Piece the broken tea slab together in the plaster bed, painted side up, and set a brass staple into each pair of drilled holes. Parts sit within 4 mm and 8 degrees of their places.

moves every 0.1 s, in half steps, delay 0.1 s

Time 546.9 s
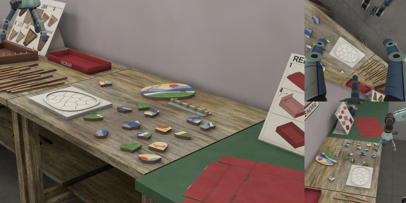C521 R397589643500600500422500563142t500418647i571541647m429541647e336496589

hold
B503498499
B509494496
B518488492
B528482487
B536476483
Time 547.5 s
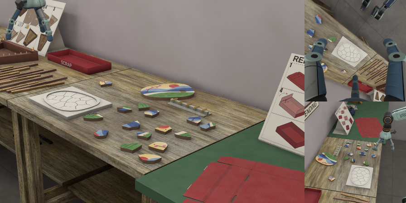C521 R404588643500600500423500564142t500418647i571541647m429541647e341496590

B542471481
B546468479
B549466477
B552464475
B552465476
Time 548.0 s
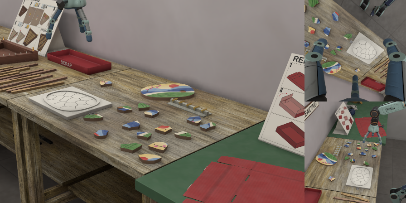C521 R439589644500600500429500570142t500418647i571541647m429541647e370496596

B551465476
B548467478
B544470480
B538475482
B530480486
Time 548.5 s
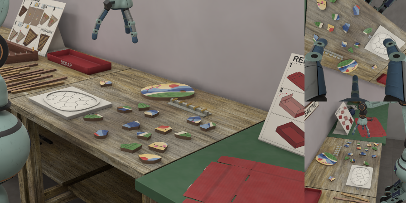C521 R476589643499600500435499576142t500418647i571541647m429541647e403496601

B522485490
B514490494
hold
hold
hold
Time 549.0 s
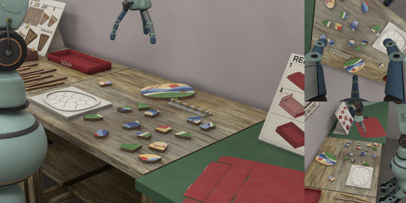C521 R488589642499600500437499577142t500418647i571541647m429541647e417496602

hold
hold
hold
hold
hold
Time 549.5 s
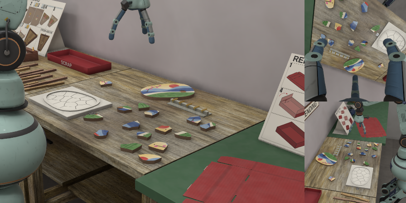C521 R487589642500600500437500577142t500418647i571541647m429541647e416496602

E511508
E536529
E567554
E588571
E590573
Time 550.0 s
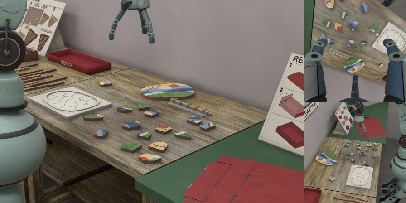C521 R487589642500600500437500577142t500418647i571541647m429541647e416496602

E570556
hold
hold
hold
hold
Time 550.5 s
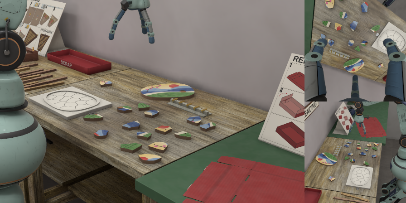C521 R487589642500600500437500577142t500418647i571541647m429541647e416496602

hold
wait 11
R509510500500502500500t500512500i490494500m510494500
R523524498500508500500
R541546498500524500500t500511500i491495500m509495500
R555564497500540500500t500507499i491495499m509495499
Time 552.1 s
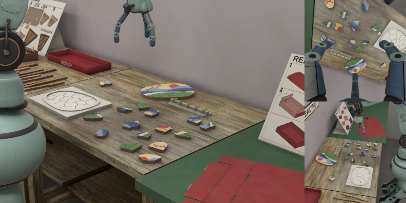C521 R490592642500600500441500581126t500429647i562535647m438535647e419497603

R572580496500554500500t500506500i491495500m509495500
R581592494500562500500t500505500i491495500m509495500
R586598494501566498500t500506500i490494500m510494500
R586596494501566498500t500507500i490494500m510494500
R586596494499566497500t500508500i490494500m510494500
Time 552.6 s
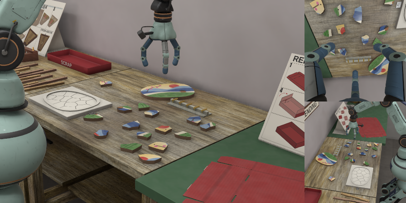C521 R511616640499600500492499600100t500438647i549528647m451528647e440509610

R586596494499566497500t500508500i490494498m510494498
R586596494501566498500t500508500i490494494m510494494
R584596493501564498500t500508500i490494491m510494491
R568592494499558497500t500508500i490494488m510494488
R546582498499546497500t500511494i496498494m504498494
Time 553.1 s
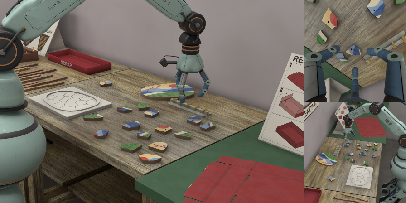C521 R534643638499600500551501586067t500451647i533519640m467519640e463532615

R525560499501530498500t500512491i497498495m503498495
R509540500501514498500t500512489
R503520499t500508494i498499498m502499498
R500506500t500504501i495497497m505497497
Rt500499500i500500499m500500499
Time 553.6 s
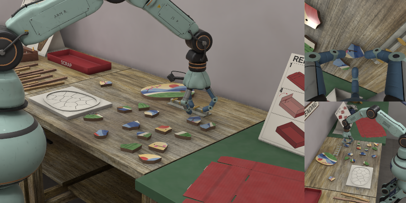C521 R539655638499600500567500574048t500467636i528516633m472516633e470545616

Rt500501496
Rt500500496
Rt500501498
hold
Rt500501499
R500502500t500499501i502501503m498501503
R498510499
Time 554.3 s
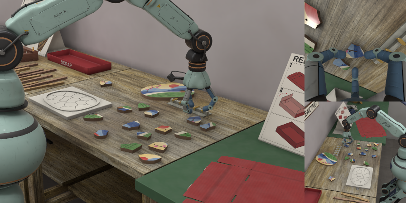C521 R539655638500600500567500575048t500468634i528516632m472516632e470544616

R498520499t500498501
R496530498500502500500
R496536498
R498532499
R498526499
